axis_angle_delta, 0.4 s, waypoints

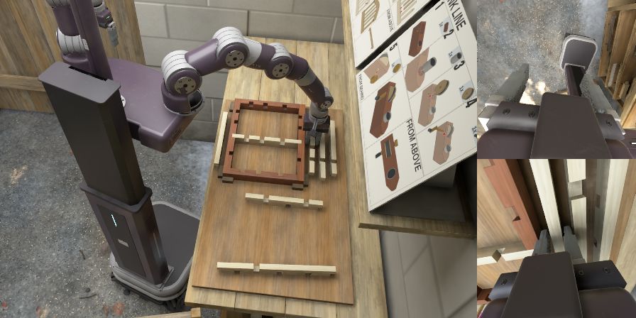R 382 -544 46, 0 0 -100, 32 -95 0, 27. L 280 302 301, 0 1 -100, 0 -100 -1, 94. Base. Camera -745 -743 1302, 57 26 -78, 44 -90 2

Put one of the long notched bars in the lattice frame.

right position: 0.0 0.1 0.4; gripper: 0.0
left position: 0.0 0.0 0.0
base: 0.0 0.0 0.0
